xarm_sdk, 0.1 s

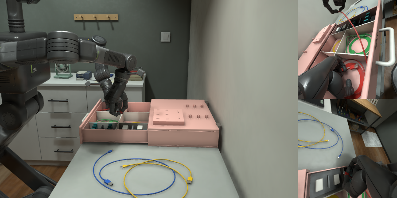R 477 -143 927, 17 19 -97, -64 -73 -26, 1, tips 18 35 106, 20 57 107, 6 45 63, -10 43 56, -22 42 51. L 390 119 821, -3 5 -100, -72 70 6, 15, tips 17 -26 106, 17 -68 108, 7 -44 73, -10 -41 63, -22 -40 58. Base. Camera 636 -1157 1324, -4 95 -31, 100 4 0
right.set_servo_cartesian([477.1, -142.9, 927.4, -165.1, -0.1, -41.2])
right.set_gripper_position(7)
right.move_thumb(18.3, 35.1, 106.2)
right.move_index(19.7, 56.9, 107.5)
right.move_middle(6.4, 44.9, 62.8)
right.move_ring(-9.9, 42.7, 56.0)
right.move_little(-21.9, 42.0, 50.7)
left.set_servo_cartesian([390.1, 119.3, 821.2, 176.5, 1.0, -134.2])
left.set_gripper_position(131)
left.move_thumb(17.4, -26.0, 106.4)
left.move_index(17.1, -67.8, 107.9)
left.move_middle(6.6, -43.8, 73.4)
left.move_ring(-9.8, -41.0, 63.4)
left.move_little(-21.9, -39.5, 57.7)
base.move(0.0, 0.0, 0.0)

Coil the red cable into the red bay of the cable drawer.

right.set_servo_cartesian([477.0, -141.3, 927.4, -165.2, 0.0, -40.2])
right.set_gripper_position(0)
right.move_thumb(18.9, 44.1, 101.3)
right.move_index(20.8, 48.5, 102.7)
right.move_middle(6.4, 45.0, 62.8)
right.move_ring(-10.0, 42.6, 55.9)
right.move_little(-21.6, 42.1, 50.6)
left.set_servo_cartesian([389.6, 120.3, 843.2, 174.4, 0.8, -134.2])
left.set_gripper_position(137)
left.move_thumb(17.3, -25.9, 106.4)
left.move_index(16.8, -67.9, 107.9)
left.move_middle(6.6, -43.8, 73.6)
left.move_ring(-9.8, -41.0, 65.4)
left.move_little(-20.9, -39.5, 59.1)
